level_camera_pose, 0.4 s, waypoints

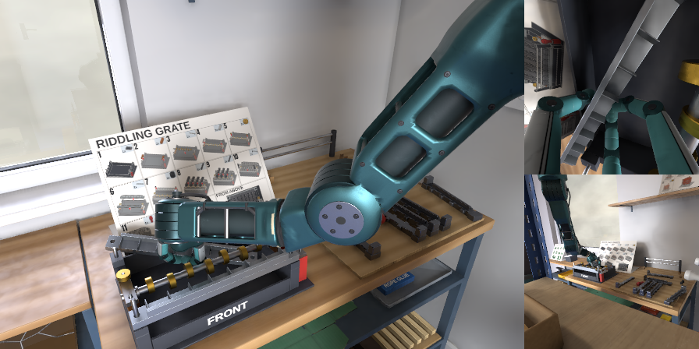R -181 516 601, -19 93 31, -3 31 -95, 18, tips 0 -36 153, 7 4 146, -6 3 151. Base. Camera 562, -1 46 89, 100 1 0
R455629400481593531497531405018t500500500i500500500m500500500 B500500500

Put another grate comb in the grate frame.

R454626401480593530498531405003t500533486i492490493m523481478
